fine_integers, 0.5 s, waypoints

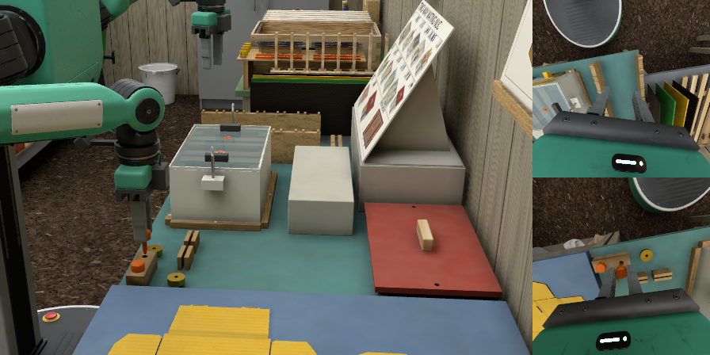R 371 -412 859, -1 0 -100, 0 100 0, 20. L 390 226 1001, 0 0 -100, 34 94 0, 43. Base. Camera 652 -1400 1344, -8 93 -36, 100 8 0
37133,-41162,85947,-63,-31364,-39,2048,39039,22551,100110,-5383,-30909,39,4302,0,0,0

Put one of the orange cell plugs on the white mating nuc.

37525,-34133,95363,-38,-31348,-29,18,39014,22558,100122,-5383,-30910,47,4302,3,-5,-2
